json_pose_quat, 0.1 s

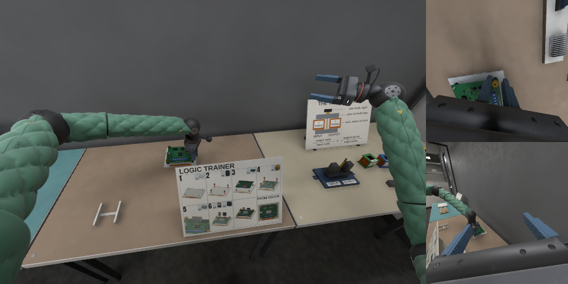R 793 -369 477, 46 89 -7, 87 -43 23, 110. L 794 129 64, 0 -1 -100, -97 26 0, 22. Base. Camera 148 1 766, 74 3 -68, 4 -100 0
{"right": {"position": [0.793, -0.369, 0.477], "rotation": [0.283, -0.576, -0.451, -0.620], "gripper": 0.110}, "left": {"position": [0.794, 0.129, 0.064], "rotation": [0.003, 0.609, -0.793, 0.003], "gripper": 0.022}, "base": [0.000, 0.000, 0.000]}

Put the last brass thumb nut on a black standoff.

{"right": {"rotation": [0.283, -0.576, -0.451, -0.621]}, "left": {"position": [0.783, 0.079, 0.073], "rotation": [0.001, 0.673, -0.739, 0.000]}}
